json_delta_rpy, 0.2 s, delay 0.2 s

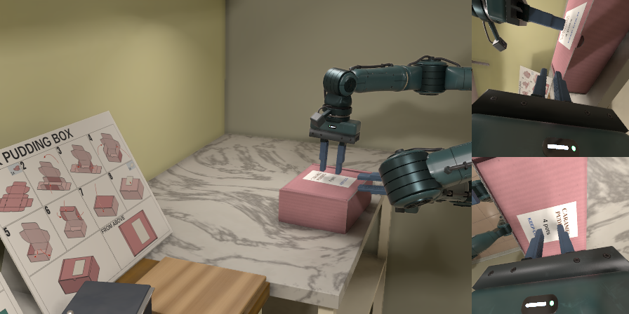R 543 -31 108, 4 0 -100, 100 -6 4, 28. L 445 61 112, 99 -7 -9, -9 -1 -100, 15. Base. Camera 223 1343 549, 37 -88 -29, -92 -39 1

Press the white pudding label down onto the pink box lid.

{"right": {"position": {"x": -1.5, "y": -0.6, "z": -12.2}, "rotation": {"roll": 0.3, "pitch": 0.1, "yaw": 0.1}}, "left": {"position": {"x": -1.6, "y": 12.4, "z": 1.9}}}
